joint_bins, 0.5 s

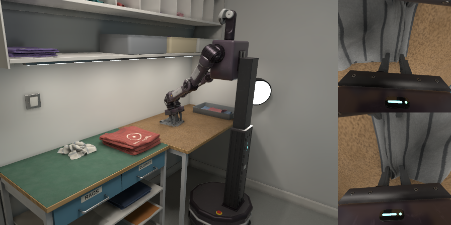R joints 43 -6 -23 16 -38 -66 -41, 498 -80 826, -24 -2 -97, 97 10 -24, 23. L joints 33 -10 -16 29 -23 -75 -44, 486 35 828, -24 -2 -97, -97 -10 24, 23. Torso joints 943. Base. Camera -698 1744 1517, 56 -78 -28, -80 -59 3

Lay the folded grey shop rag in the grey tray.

112 136 128 160 106 116 150 115 114 131 127 153 121 118 136 117 127 128 128 128
